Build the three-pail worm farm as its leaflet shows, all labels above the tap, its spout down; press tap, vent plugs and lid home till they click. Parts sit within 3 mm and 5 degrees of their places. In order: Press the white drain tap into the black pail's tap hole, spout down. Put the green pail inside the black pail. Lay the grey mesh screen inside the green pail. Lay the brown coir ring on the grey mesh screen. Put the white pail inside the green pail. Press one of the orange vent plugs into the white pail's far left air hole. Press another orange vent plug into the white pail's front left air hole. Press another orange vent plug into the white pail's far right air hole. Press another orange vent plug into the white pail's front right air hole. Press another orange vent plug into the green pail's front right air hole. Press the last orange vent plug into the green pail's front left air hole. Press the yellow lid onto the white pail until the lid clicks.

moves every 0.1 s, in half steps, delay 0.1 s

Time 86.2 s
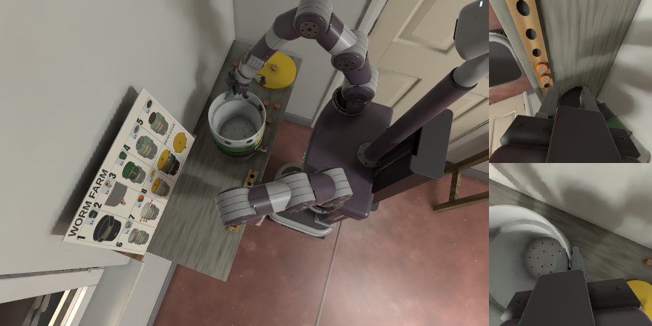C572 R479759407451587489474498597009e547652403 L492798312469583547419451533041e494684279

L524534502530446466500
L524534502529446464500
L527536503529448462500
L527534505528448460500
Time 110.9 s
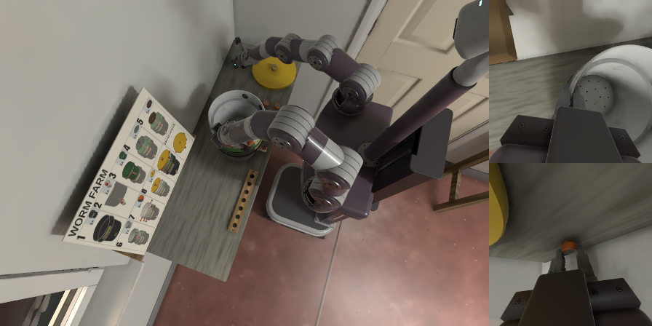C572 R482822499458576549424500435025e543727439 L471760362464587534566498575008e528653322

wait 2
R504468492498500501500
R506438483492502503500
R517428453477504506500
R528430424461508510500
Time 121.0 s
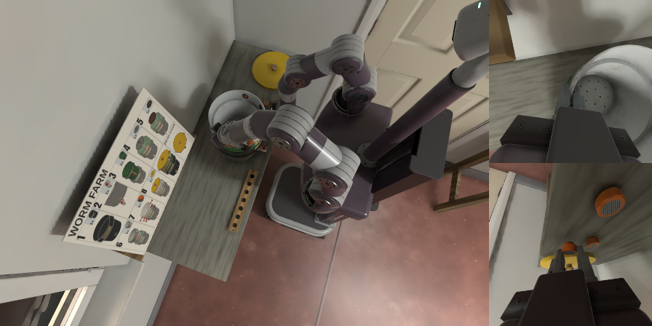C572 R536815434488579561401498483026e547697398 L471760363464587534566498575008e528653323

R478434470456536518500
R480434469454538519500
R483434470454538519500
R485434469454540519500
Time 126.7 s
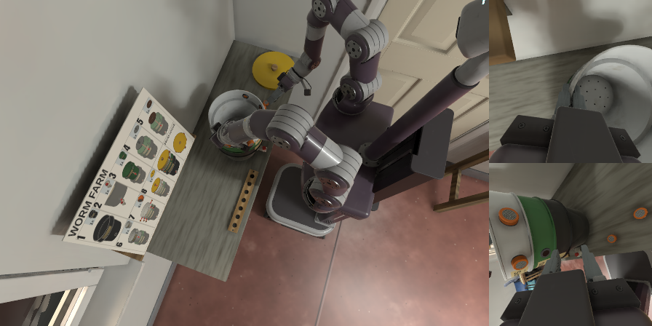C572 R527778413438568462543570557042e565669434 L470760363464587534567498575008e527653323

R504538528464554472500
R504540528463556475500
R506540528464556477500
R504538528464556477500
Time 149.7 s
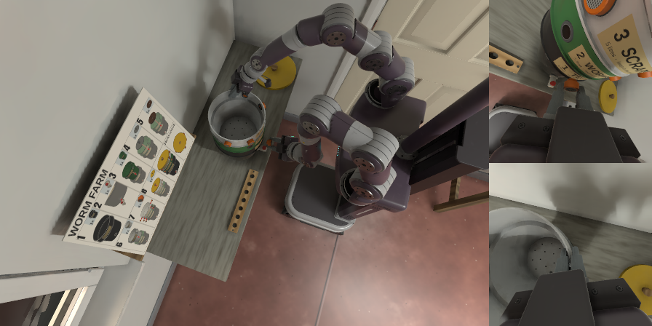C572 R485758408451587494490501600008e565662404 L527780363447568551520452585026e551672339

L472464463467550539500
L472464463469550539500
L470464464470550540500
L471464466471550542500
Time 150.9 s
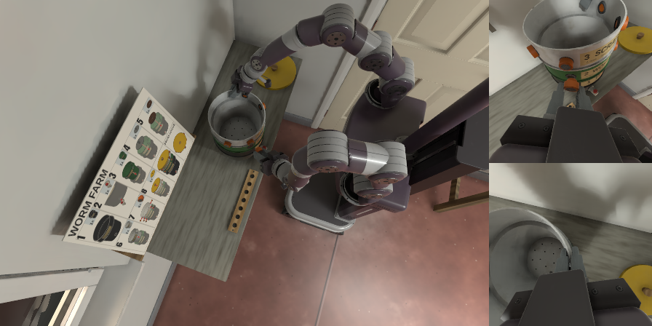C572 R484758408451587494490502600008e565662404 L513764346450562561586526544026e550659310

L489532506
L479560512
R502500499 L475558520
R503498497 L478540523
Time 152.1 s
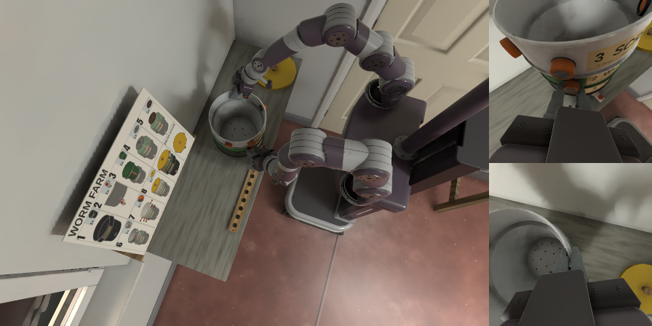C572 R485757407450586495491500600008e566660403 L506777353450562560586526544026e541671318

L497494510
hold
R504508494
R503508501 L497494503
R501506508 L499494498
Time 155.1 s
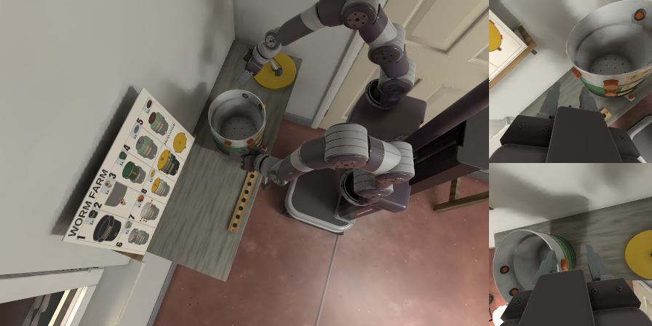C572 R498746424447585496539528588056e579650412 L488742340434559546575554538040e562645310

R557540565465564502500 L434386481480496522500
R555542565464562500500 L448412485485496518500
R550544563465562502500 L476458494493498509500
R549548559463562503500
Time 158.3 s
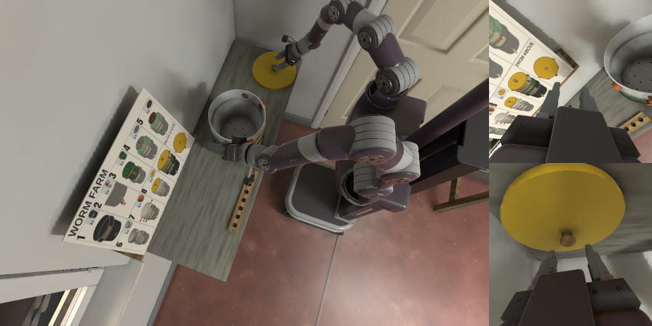C572 R535813486436577505493500400056e587704461 L475721336425555537566568531040e568641310

R482536502
R496532501
R502518499
R502504499
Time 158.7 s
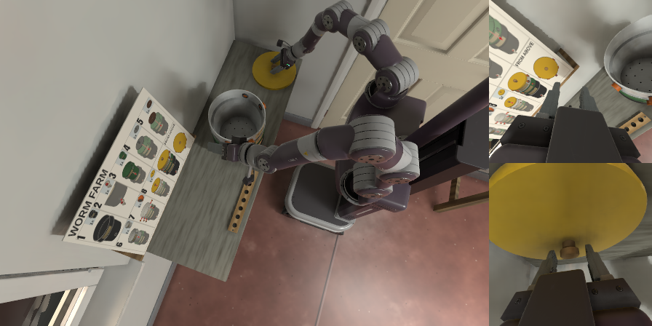C572 R533820486436577505493500400056e586711460 L475721337425555537566568531040e568641310

hold
hold
R501498497500500500460
R501498497500500500460
R501498497500500500460
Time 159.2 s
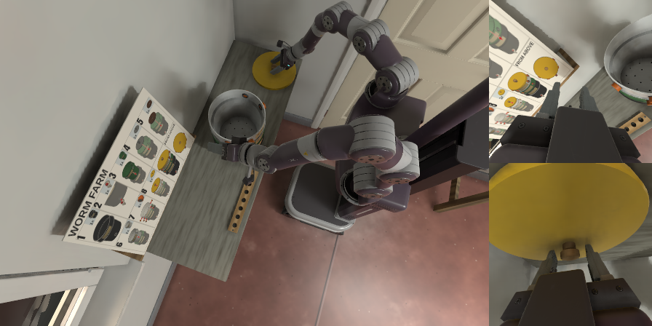C572 R533820486436577505493500400039e586712460 L475721336425555537566568531040e568641310

R501498497500500500490
R501498497500500500490
R502498499500500500490
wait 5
R497454492
R495412485500498500500
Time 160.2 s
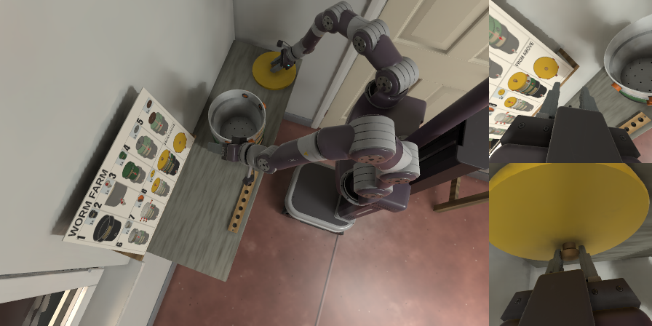C572 R533820486436577505493500400032e586712460 L475721336425555537566568531040e568641310

R491394474500492500500
R487400462499488498500
R483400459499488498500
R484402461499488498500
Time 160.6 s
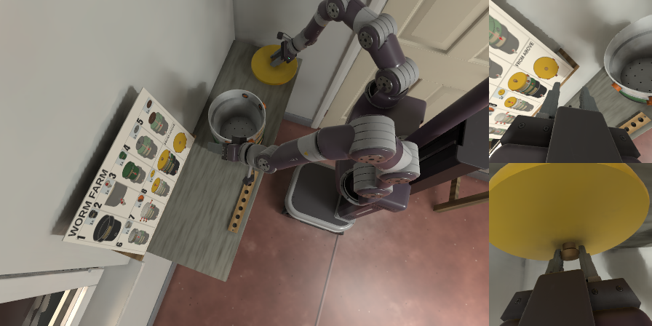C572 R530797480437577502498501400032e585687455 L475721336425555537566568531040e568641310

R484402461498488501500
R482400462498488501500
R483400459500488500500
R483402459500488500500
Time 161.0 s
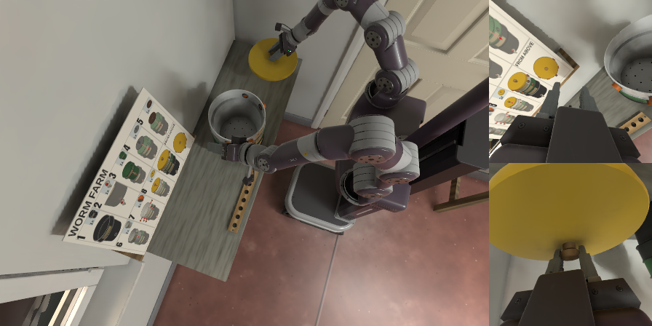C572 R526776472437578497506500400032e586668446 L475721336425555537566568531040e568641310

R484402461500488500500
R484402461498488501500
R481402458498488501500
R479410452500488500500
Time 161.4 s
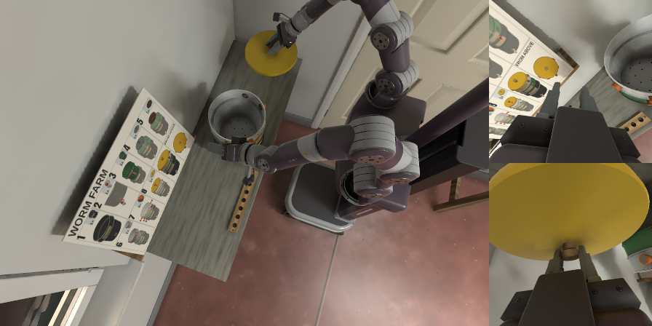C572 R523755464438578491514500401032e590654436 L475721336425555537566568531040e568641310

R476420439500486500500
R469430426498486501500
R466450417498486501500
R463466407498486501500
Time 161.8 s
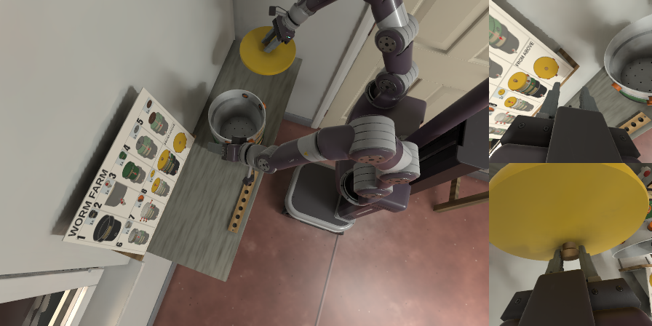C572 R517739450439578486523500403032e592646425 L475721336425555537566568531040e568641310

R461482403499488503500
R461492403499488503500
R462496405499488503500
R462498405501490502500
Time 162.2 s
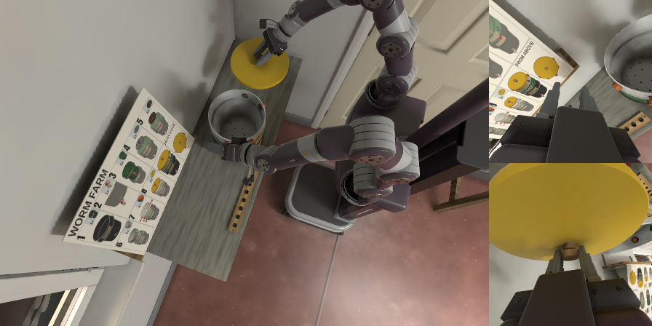C572 R509736431440578480531500405032e589644418 L475721336425555537566568531040e568641310

R461500403501490502500
R461498403499488503500
R462498405499488503500
R464498411499490503500
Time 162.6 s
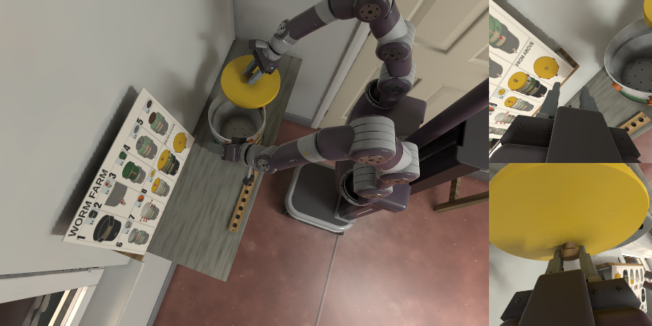C572 R499737407442577475540500408032e583646407 L475721336425555537566568532040e568641310

R481498445
R495496480
R502496499498498501500
hold
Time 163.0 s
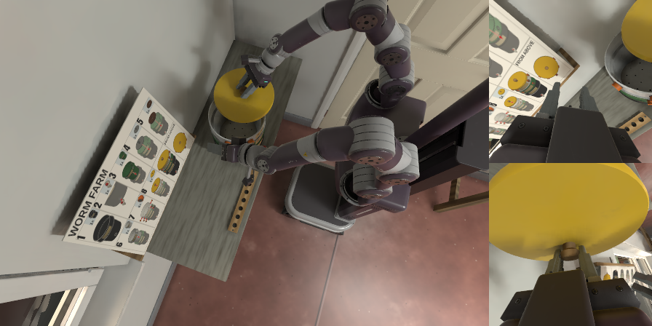C572 R495737397442577473543500410032e581647404 L474721336425555537566568532040e568641310

hold
R502498499
hold
hold
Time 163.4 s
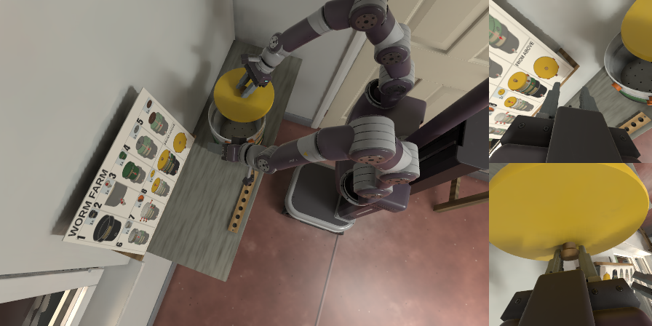C572 R495737398442577472543500410032e581647405 L475721336425555537566568531040e568641310

hold
R504498501
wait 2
R492500471
R482504443
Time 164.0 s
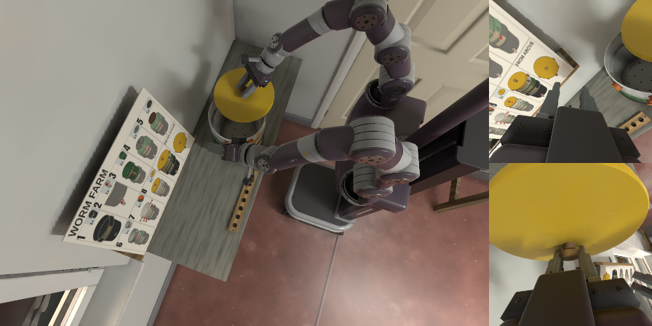C572 R495737398442577472543500410032e581647405 L475721336425555537566568531040e568641310

R478504432501500502500
R476502434
R484508450
R491514469
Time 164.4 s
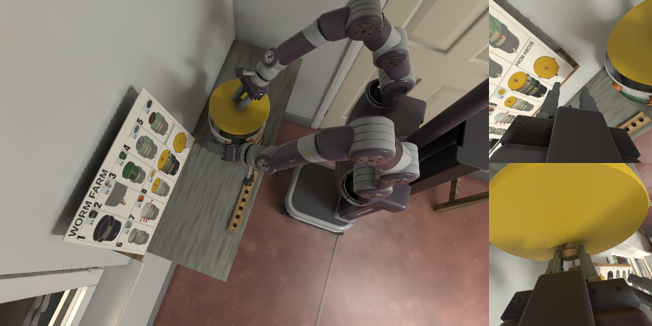C572 R490739382442577472543500410032e576650397 L474721336425555537566568532040e568641310

R498518488
R501518497
R503516501
R504516501
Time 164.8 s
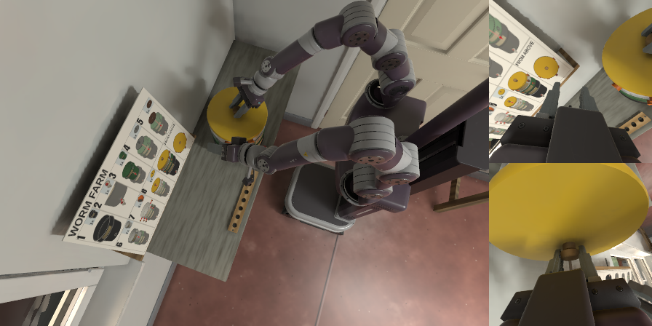C572 R488743380442576472543500410032e574652396 L475721336425555537566568531040e568641310

hold
R504502501
hold
R503500501
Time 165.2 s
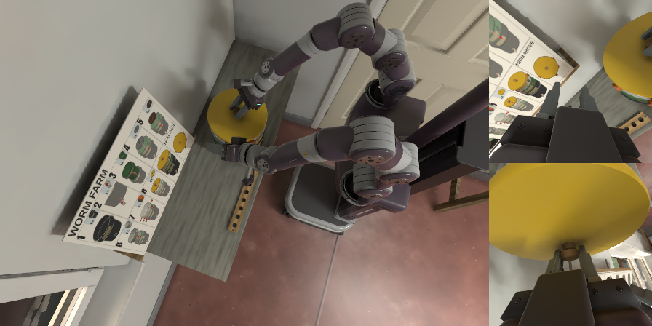C572 R488745379442576472543500410032e574653396 L475721336425555537566568532040e568641310

R503502501
R503510501
R503518501
R503524501
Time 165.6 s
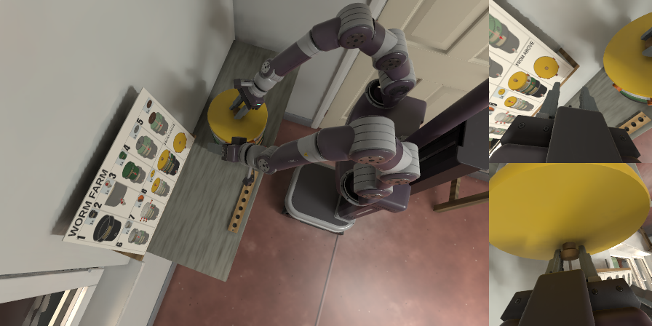C572 R488745380441575471543500410032e573654396 L475721336425555537566568532040e568641310

R503528501
R503530501
R503524501
R503508501
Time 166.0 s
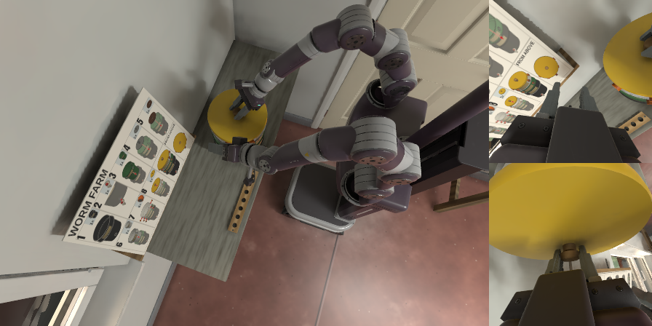C572 R488746380440575472543501410032e573655396 L475721336425555537566568532040e568641310

R502492499
R502484499
R502482499
R504486499
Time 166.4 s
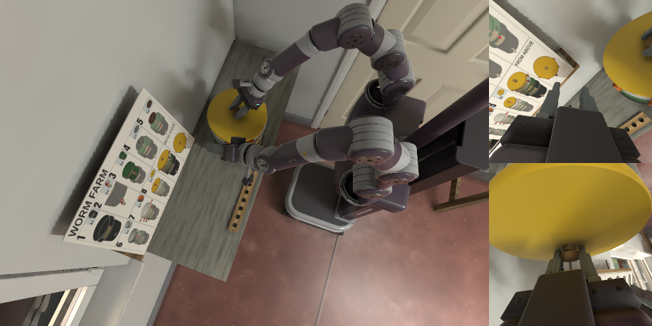C572 R488745380442577472543500410032e573653396 L474722336426555537566568531040e568641310

hold
hold
hold
R501504502
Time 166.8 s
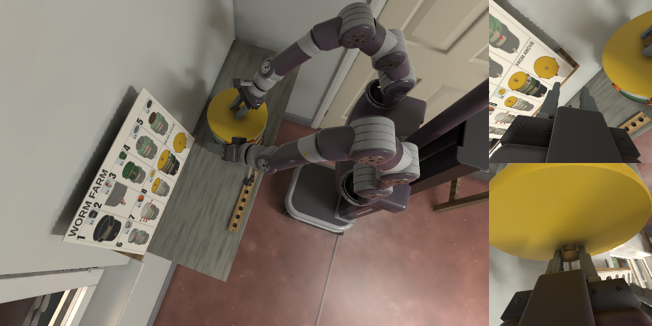C572 R488744379442576472543500410032e574653396 L475721336425555537566568532040e568641310

R503510501
R504506501
hold
hold
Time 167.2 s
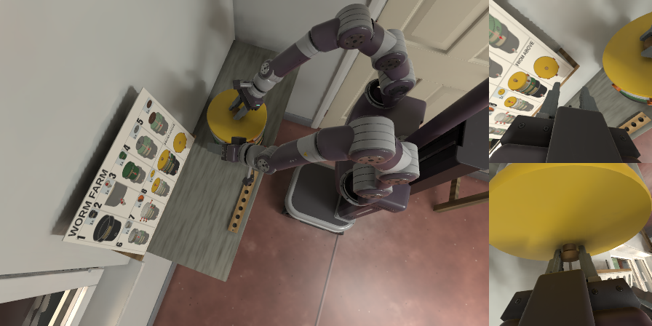C572 R488746379442576472543500410032e573654396 L475721336425555537566568532040e568641310

hold
R503498501500500500524
hold
hold
hold
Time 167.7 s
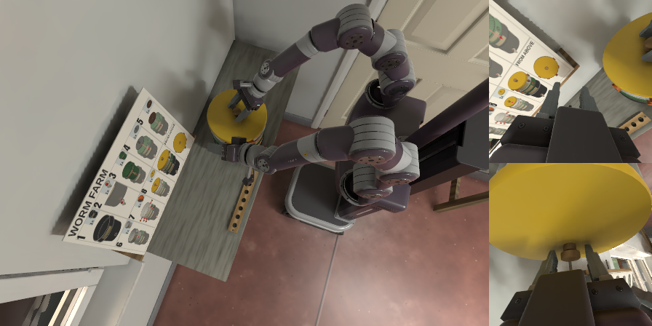C572 R488745379442576472543500410056e573654396 L475721336425555537566568532040e568641310

R507492502
R525460510
R549430523
R577448538
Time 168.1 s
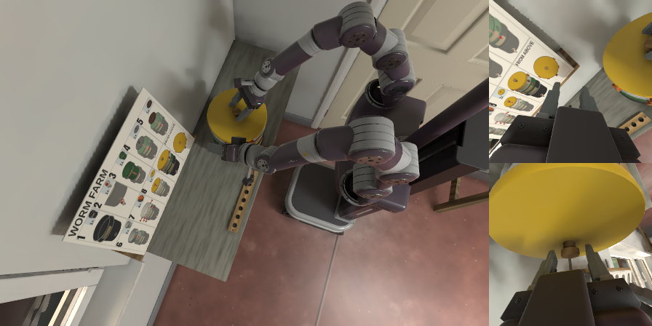C572 R491740381441576472543500410056e580647397 L474722336426555537566568531040e568641310

R600484549
R608502553
R609506555
R609506555
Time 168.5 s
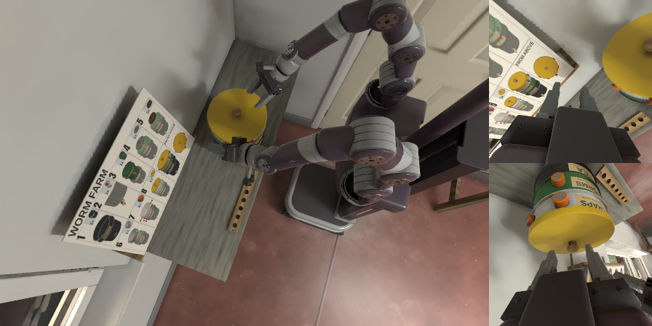C572 R512735392441575472543501410056e596640402 L475721336425555538566568531040e568641310

R610504552
R609504550
R602504547
R561504527
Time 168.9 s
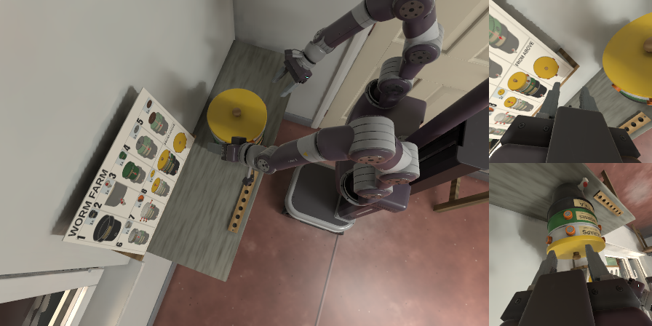C572 R535735404440575472543501410056e610636404 L475721336426555538566568531040e568641310

R522504509501498496500
R504502501
hold
hold
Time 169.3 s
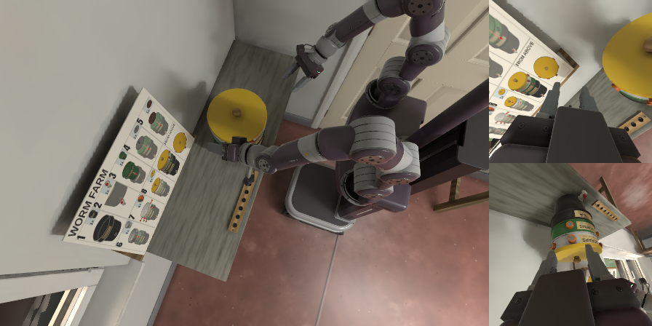C572 R540736406442576472544500410056e611636404 L475721336425555537566568532040e568641310

hold
hold
hold
hold
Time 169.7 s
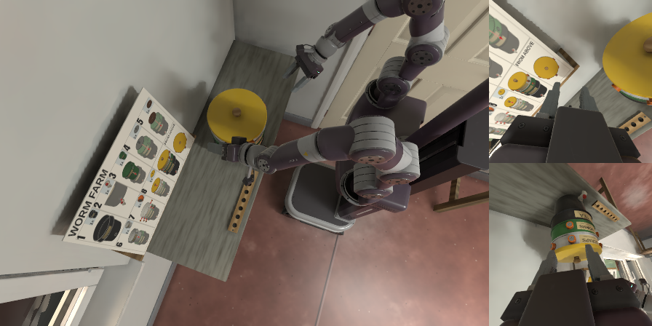C572 R540736406442576472544500410056e611636404 L475721336425555537566568531040e568641310

hold
hold
hold
hold
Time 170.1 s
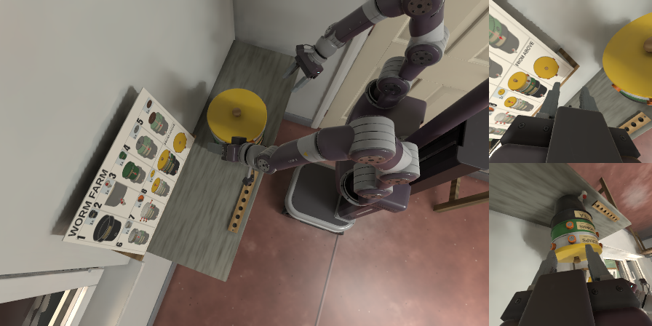C572 R540736406442576472544500410056e611636404 L475721336425555537566568531040e568641310

hold
hold
hold
hold
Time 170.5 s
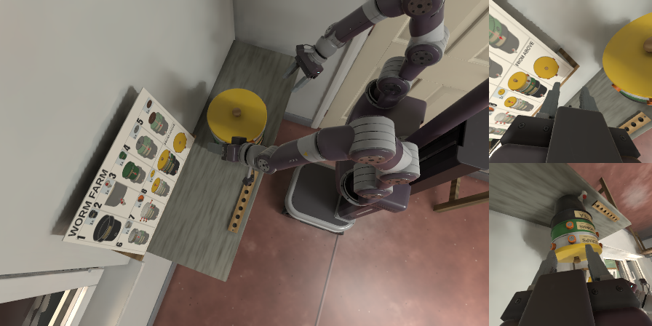C572 R540736406442576472544500410056e611636404 L475721336425555537566568531040e568641310

done
